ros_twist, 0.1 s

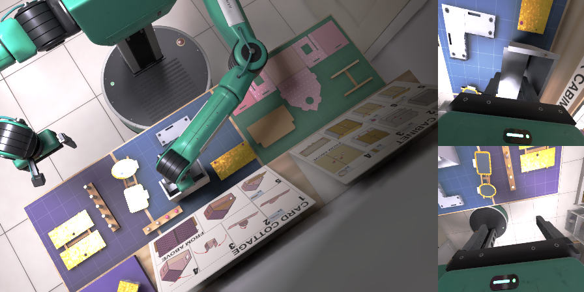R 401 -417 275, 0 0 -100, 0 -100 0, 110. L 617 -153 109, 0 0 -100, 100 -3 0, 47. Base. Camera 804 -130 1288, -17 11 -98, 55 83 0

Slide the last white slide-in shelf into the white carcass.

right_twist: {linear: {x: 0.000, y: 0.000, z: 0.000}, angular: {x: 0.00, y: 0.00, z: 0.00}}
right_gripper: {position: 0.110}
left_twist: {linear: {x: 0.000, y: 0.004, z: 0.000}, angular: {x: 0.00, y: 0.00, z: 0.00}}
left_gripper: {position: 0.037}
cmd_vel: {linear: {x: 0.000, y: 0.000}, angular: {z: 0.00}}
